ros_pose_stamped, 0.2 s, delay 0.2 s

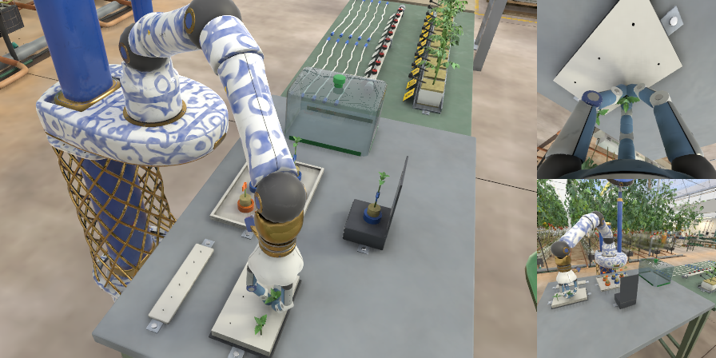R 551 -322 45, -1 -1 -100, 91 43 -1, 0, tips 0 -6 147, 6 3 147, -10 6 147. Base. Camera 726 -745 719, -32 69 -65, 90 43 3
pose: {position: {x: 0.5505, y: -0.3219, z: 0.0449}, orientation: {x: -0.536, y: -0.844, z: 0.005, w: 0.002}}
gripper: {position: 0.0003}
thumb: {thumb_x: 0.0000, thumb_y: -0.0065, thumb_z: 0.1470}
index: {index_x: 0.0059, index_y: 0.0032, index_z: 0.1467}
middle: {middle_x: -0.0096, middle_y: 0.0057, middle_z: 0.1465}
base: {forward: 0.0000, left: 0.0000, turn_left: 0.000}

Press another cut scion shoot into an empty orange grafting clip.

pose: {position: {x: 0.5296, y: -0.2956, z: 0.0796}, orientation: {x: -0.670, y: -0.743, z: 0.005, w: 0.001}}
gripper: {position: 0.0000}
thumb: {thumb_x: 0.0000, thumb_y: -0.0016, thumb_z: 0.1453}
index: {index_x: 0.0024, index_y: 0.0014, index_z: 0.1443}
middle: {middle_x: -0.0046, middle_y: 0.0027, middle_z: 0.1447}
base: {forward: 0.0001, left: 0.0001, turn_left: 0.000}
